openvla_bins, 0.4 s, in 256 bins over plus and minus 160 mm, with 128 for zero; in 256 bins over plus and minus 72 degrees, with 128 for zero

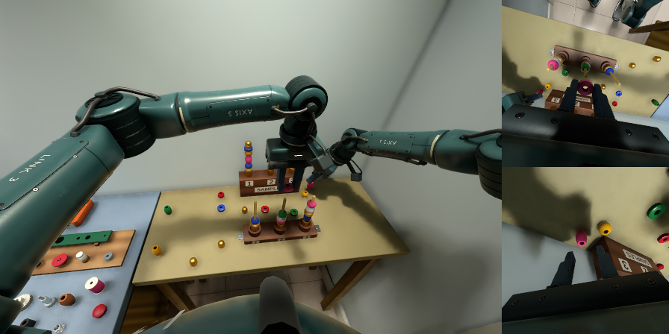R 227 35 697, -32 53 79, -63 50 -59, 38. L 89 42 458, 0 76 65, -99 7 -8, 26. Base. Camera 1328, 0 -76 -65

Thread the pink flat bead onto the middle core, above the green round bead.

128 127 129 128 128 128 82 128 129 129 128 128 128 49 128 128 128
